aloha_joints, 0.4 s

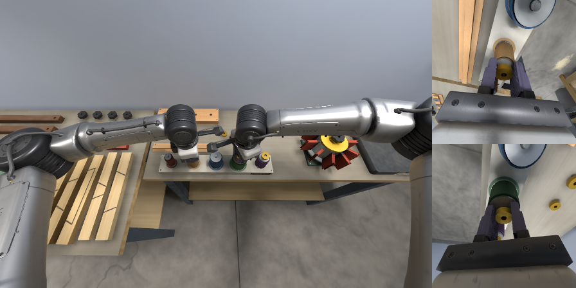R joints 100 29 -109 112 -87 74 148, 456 -86 964, 0 0 -100, 92 40 0, 24. L joints 82 31 -86 112 83 -92 1, 456 84 963, 0 0 -100, -98 -17 0, 26. Torso joints 398. Base. Head 0 61. Camera 226 0 1449, 49 0 -87, 0 -100 0
[1.425, 0.542, -1.508, 1.960, 1.449, -1.605, 0.015, 0.27, 1.746, 0.508, -1.900, 1.961, -1.515, 1.291, 2.578, 0.26, 0.398, 0.000, 0.000, 0.000, 0.000, 1.061]

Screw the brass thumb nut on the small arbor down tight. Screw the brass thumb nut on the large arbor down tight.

[1.435, 0.544, -1.521, 1.961, 1.452, -1.596, -0.100, 0.43, 1.750, 0.505, -1.905, 1.960, -1.513, 1.287, 2.680, 0.42, 0.398, 0.000, 0.000, 0.000, 0.000, 1.060]
